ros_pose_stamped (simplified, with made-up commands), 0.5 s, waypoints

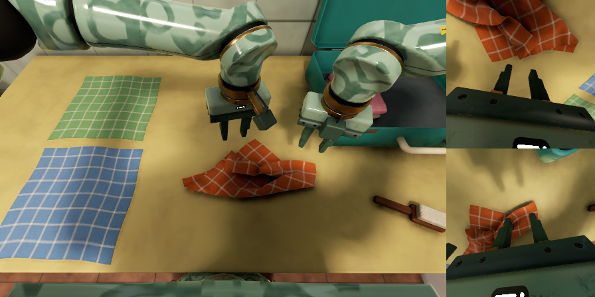R 433 -202 869, 0 0 -100, -32 -95 0, 34. L 456 -24 879, 0 2 -100, -22 97 1, 34. Base. Head 0 58. Camera 187 0 1241, 53 0 -85, 0 -100 0
right_pose: {position: {x: 0.4327, y: -0.2016, z: 0.8685}, orientation: {x: -0.987, y: 0.162, z: 0.002, w: 0.001}}
right_gripper: {position: 0.0339}
left_pose: {position: {x: 0.4564, y: -0.0240, z: 0.8793}, orientation: {x: -0.112, y: 0.994, z: 0.008, w: 0.001}}
left_gripper: {position: 0.0337}
base: {forward: 0.0000, left: 0.0000, turn_left: 0.000}
head: {pan: 0.002, tilt: 1.011}

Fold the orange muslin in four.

right_pose: {position: {x: 0.4171, y: -0.2174, z: 0.8515}, orientation: {x: -0.996, y: 0.084, z: 0.002, w: 0.000}}
left_pose: {position: {x: 0.4808, y: -0.0920, z: 0.8521}, orientation: {x: -0.401, y: 0.916, z: 0.015, w: 0.004}}
